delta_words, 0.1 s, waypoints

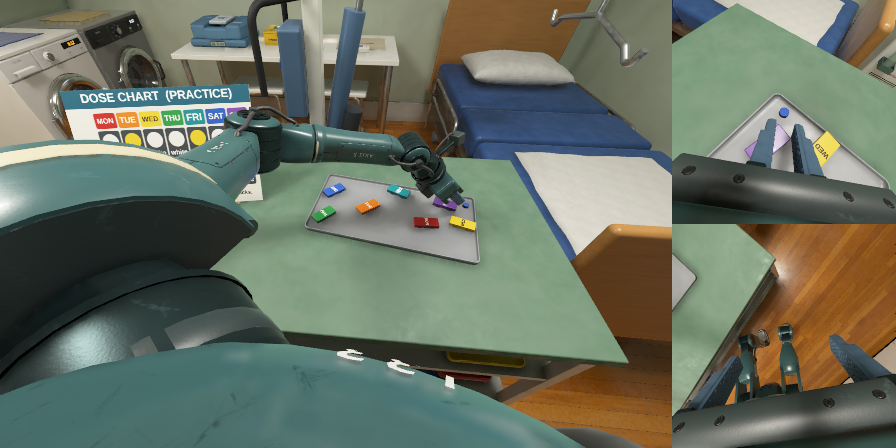R 372 154 38, 0 100 0, 71 0 -71, 110. L 293 449 515, 69 70 17, 25 -1 -97, 21. Base. Head 45 47. Camera 499, 0 73 68, 100 0 0

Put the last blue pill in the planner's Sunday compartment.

R right 0 L right 20 down 10 ccw 1 B499500500 E499500
